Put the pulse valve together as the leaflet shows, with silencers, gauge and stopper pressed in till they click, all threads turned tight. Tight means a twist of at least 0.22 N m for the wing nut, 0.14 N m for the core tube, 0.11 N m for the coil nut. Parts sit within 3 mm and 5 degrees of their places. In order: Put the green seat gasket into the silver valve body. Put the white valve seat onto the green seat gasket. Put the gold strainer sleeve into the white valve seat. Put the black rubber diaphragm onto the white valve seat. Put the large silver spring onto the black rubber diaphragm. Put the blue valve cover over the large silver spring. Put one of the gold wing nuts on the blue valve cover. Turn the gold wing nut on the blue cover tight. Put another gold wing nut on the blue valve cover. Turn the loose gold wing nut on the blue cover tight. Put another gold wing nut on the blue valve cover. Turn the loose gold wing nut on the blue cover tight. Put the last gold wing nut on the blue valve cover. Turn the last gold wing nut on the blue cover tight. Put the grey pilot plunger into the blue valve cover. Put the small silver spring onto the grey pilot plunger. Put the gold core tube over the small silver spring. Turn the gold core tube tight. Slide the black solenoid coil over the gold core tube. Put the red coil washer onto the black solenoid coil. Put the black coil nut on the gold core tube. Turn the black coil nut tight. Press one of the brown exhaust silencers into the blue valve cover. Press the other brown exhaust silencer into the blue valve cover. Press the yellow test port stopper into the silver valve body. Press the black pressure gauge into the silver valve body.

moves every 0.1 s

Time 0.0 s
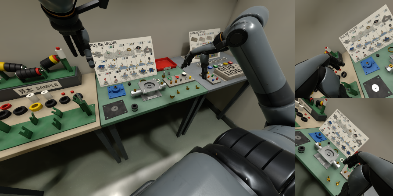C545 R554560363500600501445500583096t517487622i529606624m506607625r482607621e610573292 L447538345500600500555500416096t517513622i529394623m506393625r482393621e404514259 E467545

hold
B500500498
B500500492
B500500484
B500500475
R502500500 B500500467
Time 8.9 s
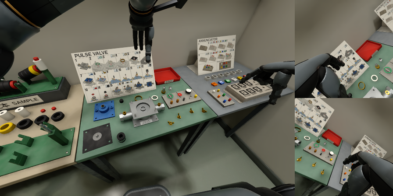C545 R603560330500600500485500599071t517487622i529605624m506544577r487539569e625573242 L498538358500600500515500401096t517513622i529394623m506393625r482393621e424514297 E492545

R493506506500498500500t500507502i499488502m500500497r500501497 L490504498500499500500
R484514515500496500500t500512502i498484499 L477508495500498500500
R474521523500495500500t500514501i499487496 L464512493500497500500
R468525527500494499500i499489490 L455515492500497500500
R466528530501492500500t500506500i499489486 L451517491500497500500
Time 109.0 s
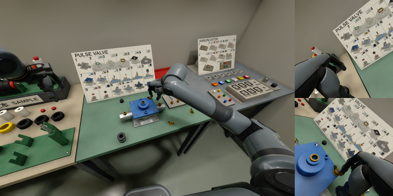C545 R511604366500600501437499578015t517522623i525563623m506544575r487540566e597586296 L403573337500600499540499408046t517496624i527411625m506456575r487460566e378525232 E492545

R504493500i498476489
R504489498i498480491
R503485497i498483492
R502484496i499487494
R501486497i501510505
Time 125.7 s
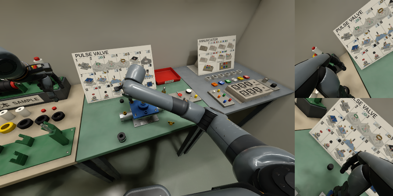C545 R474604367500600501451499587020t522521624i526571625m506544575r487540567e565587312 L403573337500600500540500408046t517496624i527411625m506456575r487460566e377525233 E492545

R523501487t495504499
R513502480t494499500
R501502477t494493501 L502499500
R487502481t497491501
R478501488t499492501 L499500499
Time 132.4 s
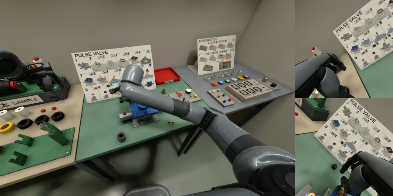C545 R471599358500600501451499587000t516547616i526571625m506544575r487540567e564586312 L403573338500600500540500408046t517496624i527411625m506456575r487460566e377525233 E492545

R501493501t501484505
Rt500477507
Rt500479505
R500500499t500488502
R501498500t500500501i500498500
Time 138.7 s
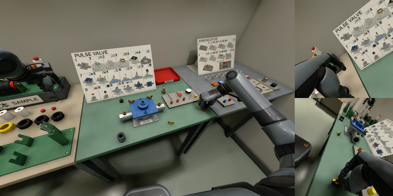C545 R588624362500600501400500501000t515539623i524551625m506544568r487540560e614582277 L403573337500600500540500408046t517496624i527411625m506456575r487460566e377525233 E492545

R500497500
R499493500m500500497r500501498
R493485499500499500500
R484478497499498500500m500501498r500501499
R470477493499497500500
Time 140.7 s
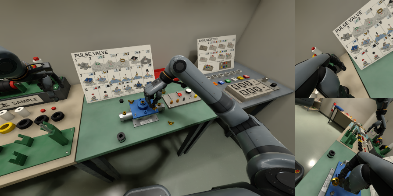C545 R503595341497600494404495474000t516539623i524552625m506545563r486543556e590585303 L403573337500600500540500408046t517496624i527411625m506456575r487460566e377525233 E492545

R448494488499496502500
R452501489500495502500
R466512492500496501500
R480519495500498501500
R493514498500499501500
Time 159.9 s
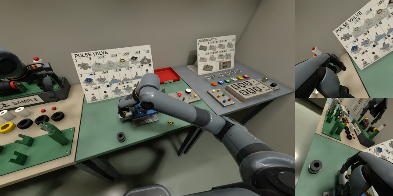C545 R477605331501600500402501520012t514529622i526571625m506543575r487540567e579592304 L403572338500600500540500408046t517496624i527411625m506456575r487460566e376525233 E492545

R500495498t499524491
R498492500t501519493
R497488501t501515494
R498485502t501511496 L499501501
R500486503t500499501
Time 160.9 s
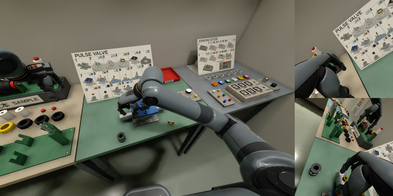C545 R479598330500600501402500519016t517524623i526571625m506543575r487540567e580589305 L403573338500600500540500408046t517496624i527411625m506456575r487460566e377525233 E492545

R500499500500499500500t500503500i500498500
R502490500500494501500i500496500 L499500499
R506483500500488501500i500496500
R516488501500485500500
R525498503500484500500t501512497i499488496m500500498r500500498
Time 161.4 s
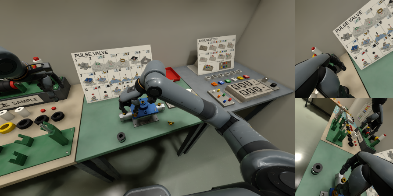C545 R482593330500600501400500504012t517527623i525567625m506543575r487540567e582587306 L403573337500600500540500408046t517496624i527411625m506456575r487460566e377525233 E492545

R529505503499483500500t500501500i500497500m500501500r500500499
R530507503499483500500t501510498i499489497m500500498r500500498 L501499500
R529508503500483499500t499495502i500505502m500500501r500500501
R528509503500483499500m500500501
R528509503500483500500
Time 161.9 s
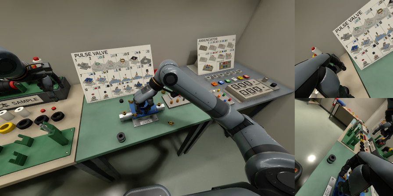C545 R497597332500600501404500473006t517531623i525562624m506544574r487540566e590586302 L403573337500600500540500408046t517496624i527411625m506456575r487460566e377525233 E492545

R529509503500483500500
R529510503500483499500
R529510503500483499500t500499500
R528510503499483500500e505501495
R527510503499483500500e506499496
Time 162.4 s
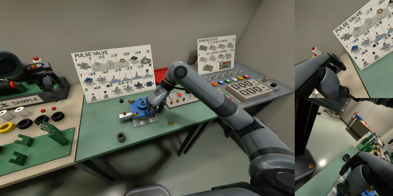C545 R513602334500600501417500444010t516528624i525565625m506544575r487540566e595586298 L403573337500600500540500408046t517496624i527411625m506456575r487460566e377525233 E492545

R527511502500483499500e511489498
R528512503501484499500e514484499
R530517503500488499500e518482495
R530521503500493499500e518487491
R519524502500497500500e511496491
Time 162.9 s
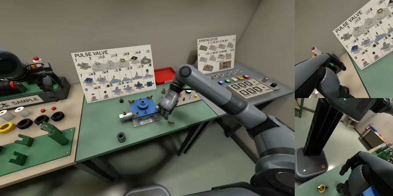C545 R528610336500600501433501425010t516528624i525565625m506544575r487540566e603579296 L403573337500600500540500408046t517496624i527411625m506456575r487460566e377525233 E492545

R507523500e503505494
R501514500
hold
hold
hold
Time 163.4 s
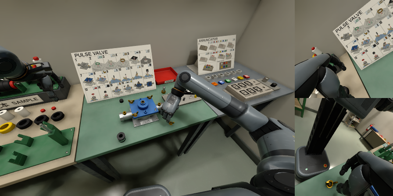C545 R530616336500600501434500425010t516528624i525565625m506544575r487540566e604580294 L403572337500600500540500408046t517496624i527411625m506456575r487460566e377525233 E492545

R501505500
R501511500500499500500
R500515500
R500515500
R500513500
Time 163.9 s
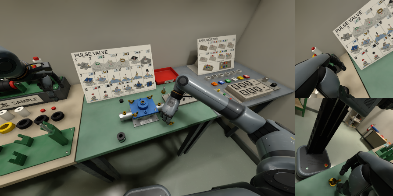C545 R530622336500600500435500424010t516528624i525565625m506544575r487540566e604582293 L403572337500600500540500408046t517496624i527411625m506456575r487460566e377525233 E492545

R500509500
R500505500
hold
hold
hold
Rt500506500i499496500
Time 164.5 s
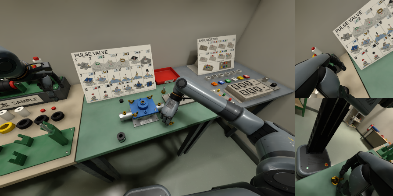C545 R530624336500600501435500424010t516528624i525565625m506544575r487540566e603583293 L403572337500600500540500408046t517496624i527411625m506456575r487460566e377525233 E492545

hold
Ri499495500
Rt500505500i499495500
Rt500505500i499495500
Rt500505500i499495500
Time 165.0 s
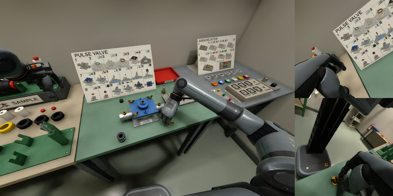C545 R530624336500600501435500424000t516536624i524557625m506544575r487540566e603583293 L403572337500600500540500408046t517496624i527411625m506456575r487460566e377525233 E492545

Rt500505500i499495500
Rt500505500i499495500
Rt501503499i500497499
Rt501507497i499492496m500500498r500500498
Rt502512495i499487494m500500497r500500497
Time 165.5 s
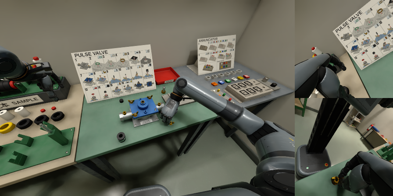C545 R530624336500600501435500424000t516539623i524554625m506544574r487540566e603583293 L403572337500600500540500408046t517496624i527411625m506456575r487460566e377525233 E492545

Rt502514495i499487494
Ri499487494m500500497r500500497
R500498499m500500497r500500497
R500496499m500500497
R500489500500501500500m500500497r500500497
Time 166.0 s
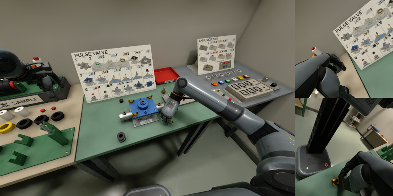C545 R530623336500600501434500424000t515540623i524553624m506544569r487540561e603582293 L403572337500600500540500408046t517496624i527411625m506456575r487460566e377525233 E492545

R500478500500502500500
R499465501500503500500t505513496m500500497r500501497
R496455502499504500500
R489450504499504499500t505513495m500500497r500501498
R481451507499504499500
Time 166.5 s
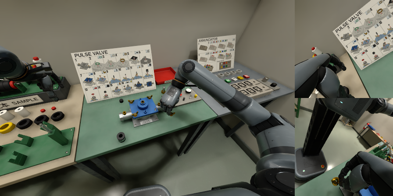C545 R527602337501600500430501429000t515541623i524553624m506544565r487541558e603576297 L403572337500600500540500408046t517496624i527411625m506456575r487460566e377525233 E492545

R473455511498505500500
R467459514498505500500m500501499r500501499
R466477514499504499500
R468505512499504499500
R476523509500504500500
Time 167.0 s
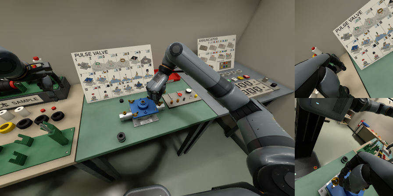C545 R511591343502600497424500435000t515541623i524553624m506545564r486542556e590572309 L403572337500600500540500408046t517496624i527411625m506456575r487460566e377525233 E492545

R486528506500504500500
R494522503
R498511501
hold
hold
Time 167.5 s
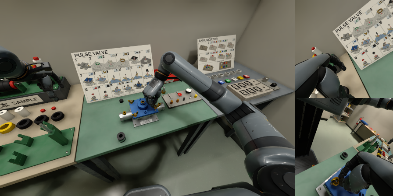C545 R508599345502600497422500437000t515541623i524553624m506545564r486542556e587576309 L403572337500600500540500408046t517496624i527411625m506456575r487460566e377525233 E492545

L500500500
R501501499499500499500
R502502499498500498500
R501502500497500498500
R500503500
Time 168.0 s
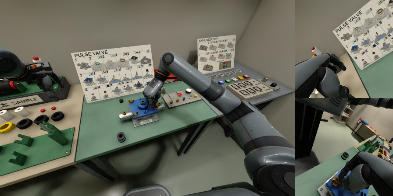C545 R508599345504600494422500437000t515541623i524553624m506545564r486542556e587575310 L403572337500600500540500408046t517496624i527411625m506456575r487460566e377525233 E492545

R500503500
R500503499
R500502499
R500502500
R500503500
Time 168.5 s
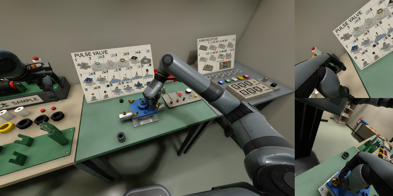C545 R508601344504600494422500437000t515541623i524553624m506545564r486542556e587576310 L403572337500600500540500408046t517496624i527411625m506456575r487460566e377525233 E492545

R500504500
R501504500
R501504500
R502504500
R501500500
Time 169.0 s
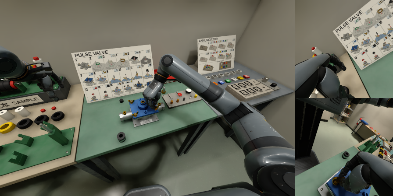C545 R508602345504600494422500437000t515542622i524553624m506545564r486542556e587576310 L403572338500600500540500408046t517496624i527411625m506456575r487460566e377525233 E492545

Rt506511496
hold
hold
hold
hold
R501495500
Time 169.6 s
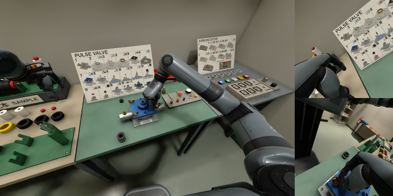C545 R508601344504600494422500437000t516541623i524553624m506545564r486542556e587576310 L403572337500600500540500408046t517496624i527411625m506456575r487460566e377525233 E492545

R501491500
R501492500
hold
hold
hold
R500501500
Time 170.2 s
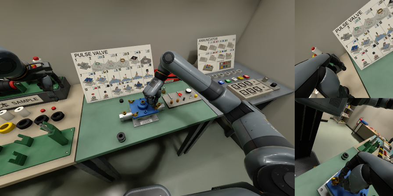C545 R508599344504600494422500437000t516541623i524553624m506545564r486542556e587575310 L403572337500600500540500408046t517496624i527411625m506456575r487460566e377525233 E492545

R500503501
R500504501499500501500
R500504500
R500503500500500500500
R500503500
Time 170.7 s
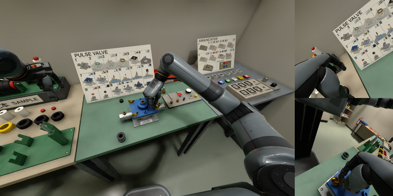C545 R508601345504600493422499437000t516541623i524553624m506545564r486542556e587576310 L403572337500600500540500408046t517496624i527411625m506456575r487460566e377525233 E492545

R499502500
R500502500
R500503500
R500504500
R501505500
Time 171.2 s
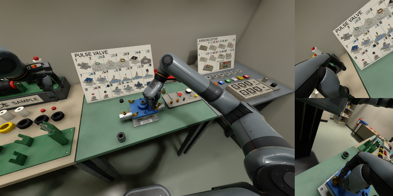C545 R508601345504600494422499437000t516541623i524553624m506545564r486542556e587577310 L403572338500600500540500408046t517496624i527411625m506456575r487460566e377525233 E492545

R501505500
R501500500
hold
hold
hold
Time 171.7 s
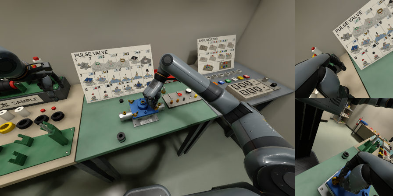C545 R508601345504600494422499437000t516541623i524553624m506545564r486542556e586576310 L403572337500600500540500408046t517496624i527411625m506456575r487460566e377525233 E492545

hold
hold
R501496500
R501491500
R500492500
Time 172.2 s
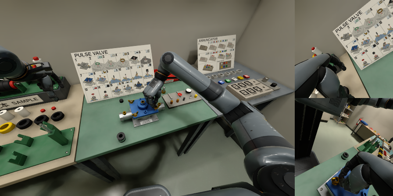C545 R508599345504600494422499437000t516541623i524553624m506545564r486542556e586576310 L403572337500600500540500408046t517496624i527411625m506456575r487460566e377525233 E492545

hold
hold
hold
R501501500
R501502499500500502500
R500503499501500502500
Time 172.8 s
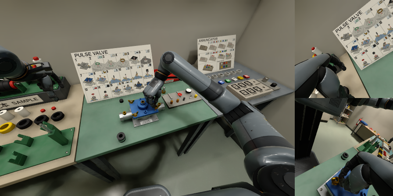C545 R508599345503600494422498437000t516541623i524553624m506545564r486542556e587576310 L403572337500600500540500408046t517496624i527411625m506456575r487460566e377525233 E492545

R500503500
R500503500
R500503500
R500503500
hold
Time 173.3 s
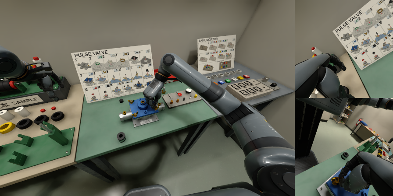C545 R508601345502600494422498437000t516541623i524553624m506545564r486542556e587577309 L403572337500600500540500408046t517496624i527411625m506456575r487460566e377525233 E492545

R501503500
R501504500
R501505500
R501505500
R501499500
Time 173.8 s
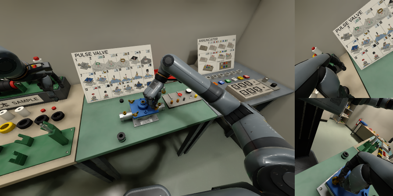C545 R508602345502600495423498437000t516541623i524553624m506545564r486542556e587577309 L403572338500600500540500408046t517496624i527411625m506456575r487460566e377525233 E492545

hold
hold
hold
hold
hold
